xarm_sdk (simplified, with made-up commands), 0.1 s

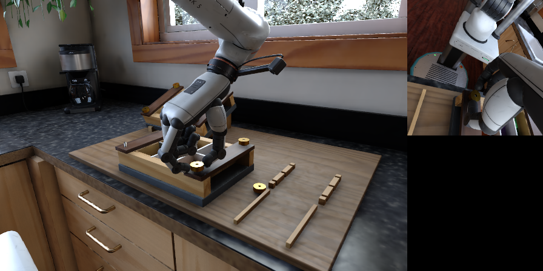R 479 -10 88, 1 1 -100, -97 23 0, 14, tips 24 41 155, 25 92 157, 9 62 105, -14 57 94, -31 56 83. Base. Camera 146 -382 334, 65 68 -33, 71 -70 -3
arm.set_servo_cartesian([479.2, -10.1, 88.3, -179.8, 0.4, -103.5])
arm.set_gripper_position(90)
arm.move_thumb(24.3, 41.5, 155.0)
arm.move_index(24.8, 92.5, 156.9)
arm.move_middle(9.1, 61.9, 105.0)
arm.move_ring(-14.0, 57.2, 94.0)
arm.move_little(-30.8, 56.3, 83.2)
base.move(0.0, 0.0, 0.0)

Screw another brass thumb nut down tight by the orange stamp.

arm.set_servo_cartesian([478.0, -9.4, 87.5, -180.2, -0.2, -79.0])
arm.move_thumb(24.3, 41.6, 154.9)
arm.move_index(24.8, 92.5, 156.8)
arm.move_middle(9.1, 62.1, 104.9)
arm.move_ring(-14.1, 57.2, 94.1)
arm.move_little(-30.6, 55.4, 84.6)
base.move(0.1, 0.0, 0.0)
